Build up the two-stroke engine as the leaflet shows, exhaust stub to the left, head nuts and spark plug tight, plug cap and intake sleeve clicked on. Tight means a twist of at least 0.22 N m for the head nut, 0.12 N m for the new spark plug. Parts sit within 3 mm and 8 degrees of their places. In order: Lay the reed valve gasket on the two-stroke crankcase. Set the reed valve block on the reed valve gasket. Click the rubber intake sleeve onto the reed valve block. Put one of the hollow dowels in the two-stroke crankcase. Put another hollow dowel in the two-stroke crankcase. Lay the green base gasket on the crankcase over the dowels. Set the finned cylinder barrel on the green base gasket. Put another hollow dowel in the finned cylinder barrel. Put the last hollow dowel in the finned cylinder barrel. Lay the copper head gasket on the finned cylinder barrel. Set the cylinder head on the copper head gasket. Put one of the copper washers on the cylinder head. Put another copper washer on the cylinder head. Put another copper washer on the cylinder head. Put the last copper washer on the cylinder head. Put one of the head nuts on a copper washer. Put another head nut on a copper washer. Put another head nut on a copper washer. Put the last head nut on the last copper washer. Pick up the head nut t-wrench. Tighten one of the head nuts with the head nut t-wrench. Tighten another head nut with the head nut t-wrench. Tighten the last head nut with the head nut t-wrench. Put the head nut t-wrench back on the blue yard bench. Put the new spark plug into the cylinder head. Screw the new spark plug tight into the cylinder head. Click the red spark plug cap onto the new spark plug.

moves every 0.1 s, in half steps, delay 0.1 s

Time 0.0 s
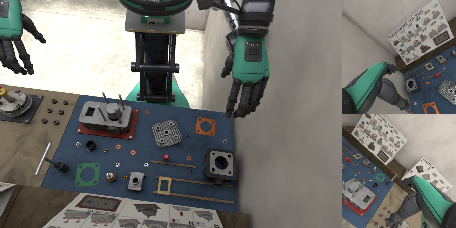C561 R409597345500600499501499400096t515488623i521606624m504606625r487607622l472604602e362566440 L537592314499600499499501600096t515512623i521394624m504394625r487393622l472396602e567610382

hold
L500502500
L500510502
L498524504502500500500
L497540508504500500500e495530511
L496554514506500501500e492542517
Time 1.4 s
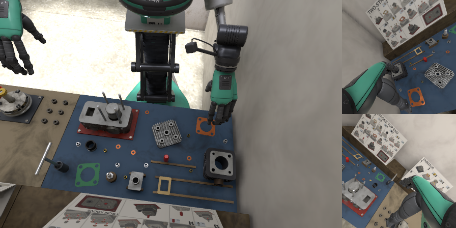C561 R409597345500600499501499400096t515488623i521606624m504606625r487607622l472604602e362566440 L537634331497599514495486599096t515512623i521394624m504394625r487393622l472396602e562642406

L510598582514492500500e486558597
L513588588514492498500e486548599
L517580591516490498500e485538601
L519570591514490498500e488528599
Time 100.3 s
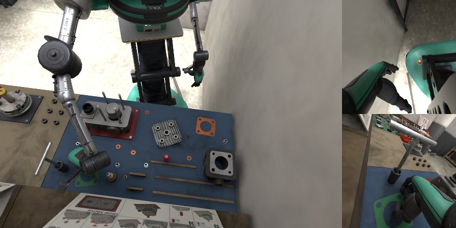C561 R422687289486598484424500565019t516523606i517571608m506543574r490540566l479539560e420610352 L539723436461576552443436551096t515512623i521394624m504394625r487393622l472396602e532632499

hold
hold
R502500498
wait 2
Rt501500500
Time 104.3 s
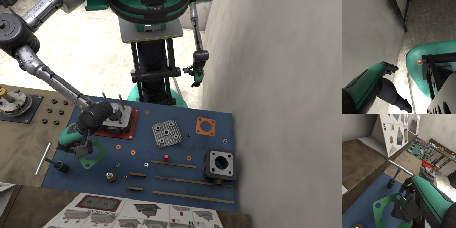C561 R429655297501598479400500492014t518526607i518566608m506544565r490542558l478541552e387593362 L539723436461576552443436551096t515512623i521394624m504394625r487393622l472396602e532632499

R521426525500432500500e446468542
R521426525500432500500e448468546
R523432525500432500500
R525442527500432498500
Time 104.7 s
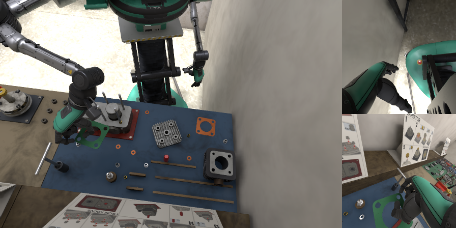C561 R434639302511598482417500444014t518526607i518566609m506545563r490543556l478542551e376586371 L539723436461576552443436551096t515512623i521394624m504394625r487393622l472396602e532632499

R528454532500432498500
R530466536502430500500
R533478538500430500500
R535486541500432498500
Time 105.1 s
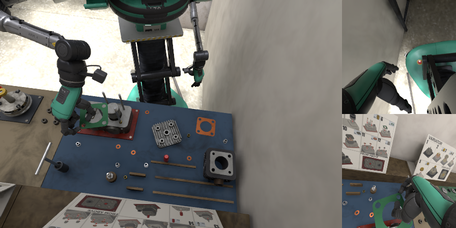C561 R441630310518598491455500411014t518526607i518566609m506545563r490543556l478542551e368584382 L539723436461576552443436551096t515512623i521394624m504394625r487393622l472396602e532632499

R537492543500432498500
R537492543500432498500r500500499
R537494543502432498500
R537492541502432498500
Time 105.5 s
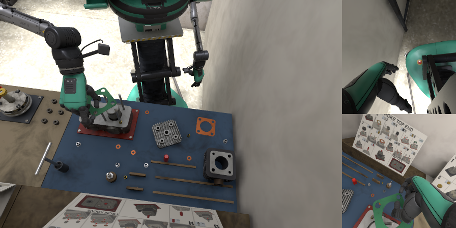C561 R449628319520598500503499400014t518526607i518566609m506545563r490543556l478542551e364583390 L539723436461576552443436551096t515512623i521394624m504394625r487393622l472396602e532632499

R535496539502434498500
R532500534500442498500
R525516525500452498500
R516538516502462498500
